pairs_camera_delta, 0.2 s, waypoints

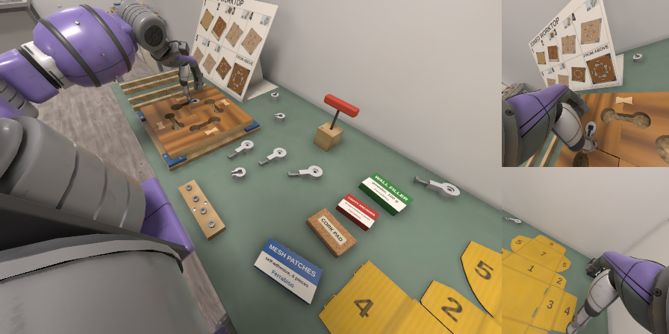R 386 297 -131, 0 65 76, 89 -34 30, 96, tips 15 -12 123, 21 106 124, 4 106 125, -13 107 122. L -182 -241 606, 1 64 77, -23 75 -62, 52, tips 15 -13 124, 24 -81 126, 7 -80 126, -10 -40 65. Base. Head 53 49. Camera 379, 0 -66 -76

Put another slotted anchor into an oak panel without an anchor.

R: position x=+0 y=+0 z=+0 thumb thumb_x=+0 thumb_y=+0 thumb_z=+0 index index_x=+0 index_y=+0 index_z=+0 middle middle_x=+0 middle_y=+0 middle_z=+0 ring ring_x=+0 ring_y=+0 ring_z=+0 | L: position x=+17 y=+21 z=-23 rotation rx=-0.5 ry=+8.2 rz=+9.5 grip=+1 thumb thumb_x=+0 thumb_y=+1 thumb_z=+0 index index_x=+0 index_y=+0 index_z=+0 middle middle_x=+0 middle_y=+0 middle_z=+0 ring ring_x=+0 ring_y=+0 ring_z=+1 | base forward=+0 left=+0 turn_left=+0.0 | head pan=-0.1 tilt=+0.0
